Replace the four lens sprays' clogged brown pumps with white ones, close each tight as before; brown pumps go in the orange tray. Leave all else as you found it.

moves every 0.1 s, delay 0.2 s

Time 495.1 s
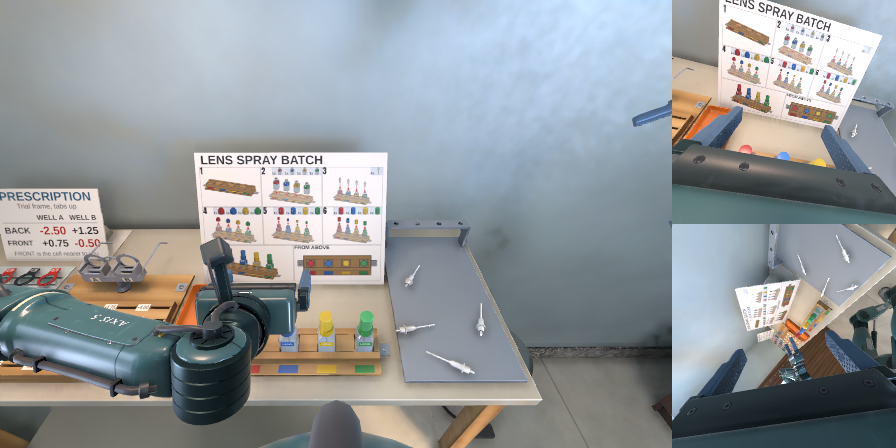C540 R585539324422547541506571430110e637528227 L477592325500548588600500501110e403567291 E500540

R481471533476519549500e503523516
R484471534472516550500 L500500500
R488475535469513551500
R491479536466510551500e498517522 Le501500500
R491485537464507550500e497514525
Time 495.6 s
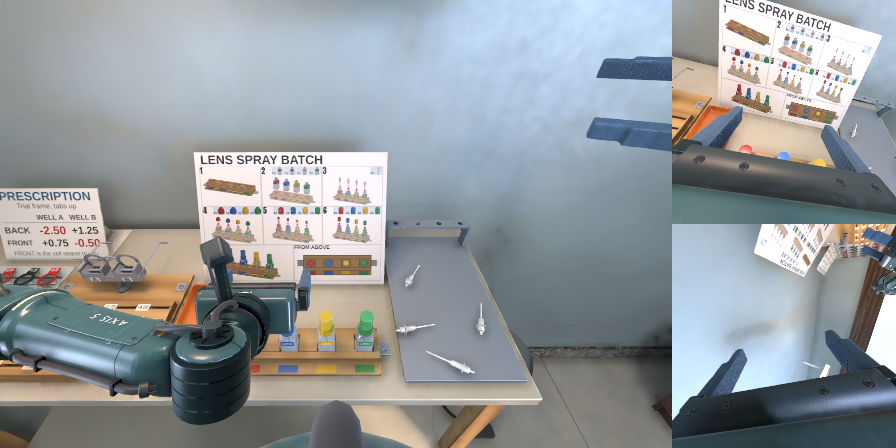C540 R576525340417498556444509417110e638542237 L477592325500548588600500501110e403568291 E500540

R490490538462505549500e495513528
R489499537462502547500e494509528
R487505535462501544500
R484511532462500541500
R481516529463500539500
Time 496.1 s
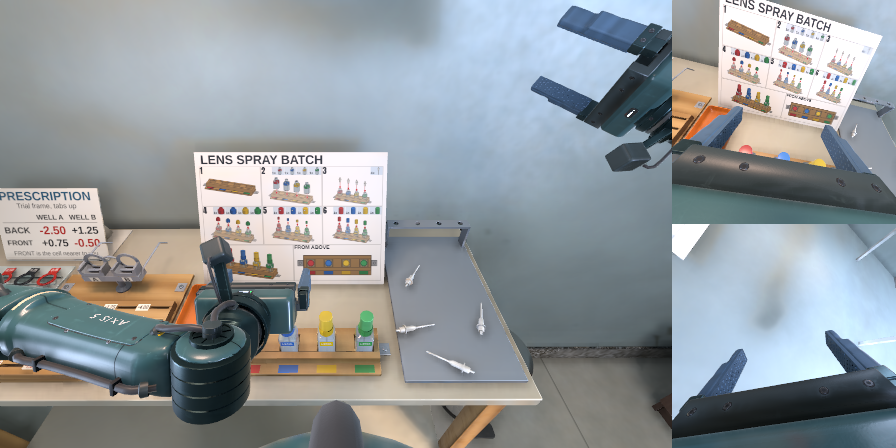C540 R569522360435477572477415452110e635548252 L477592325499548588600500501110e403568291 E500540

R479521525464500535500
R477524520466501531500
R476525516468501528500
R477526513470502524500e490494521
R479525509472503520500e491491518
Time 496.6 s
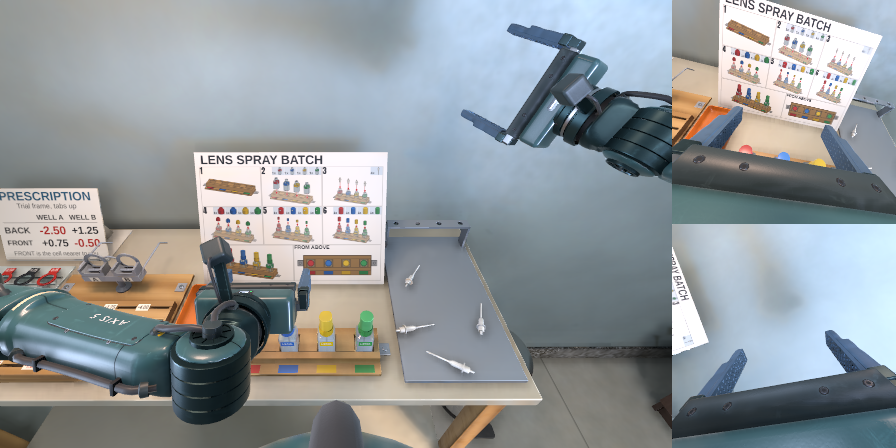C540 R555534374447495585543413522110e630549266 L477592325499548588600500501110e403568291 E500540

R480523505475503517500e492493515
R482522502479503514500e492493514
R486519501482503511500e494493510
R488516500485503508500e494493510
R492512500489503506500e496495507 Le501498501
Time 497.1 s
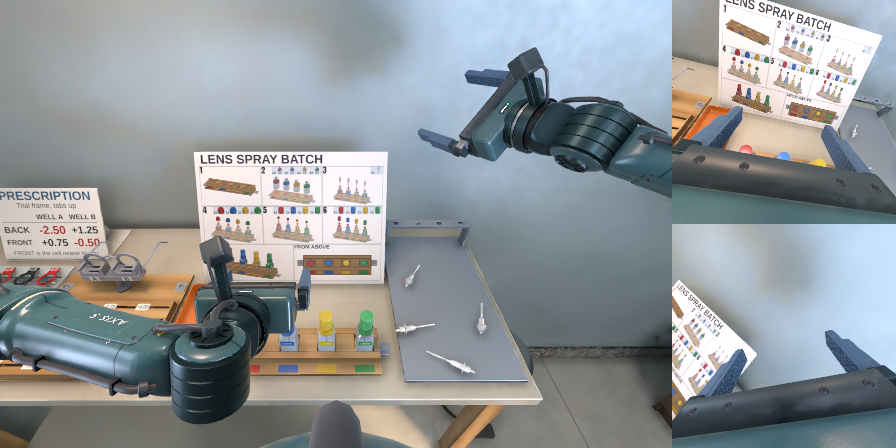C540 R546546376451517585566444549110e625546274 L477592325500548588600500501110e403568291 E500540

R494509500492502504500
R497503499496501502500 L500499500500500500500
hold
R500500500
hold
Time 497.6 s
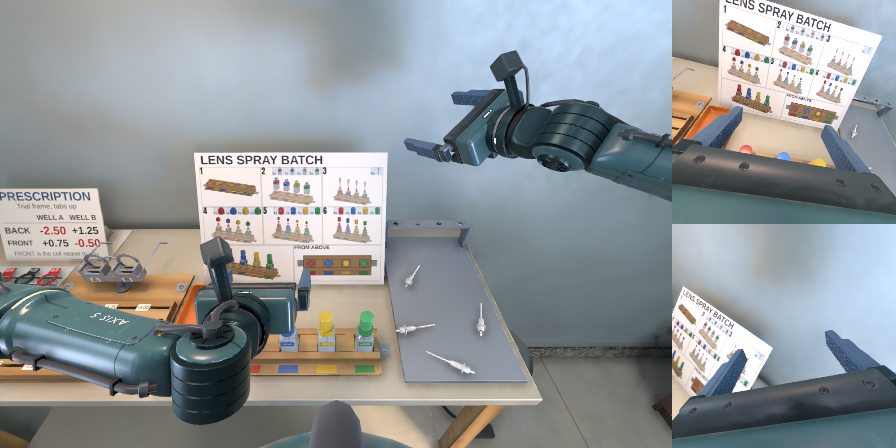C540 R543549376452523585570452552110e624544276 L477592325499548588600500501110e403567292 E500540

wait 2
R498502500497500502500
R493509499492502504500
R487517496485504507500
R481526492478506510500e489499514
R476533486472509511500e485498518
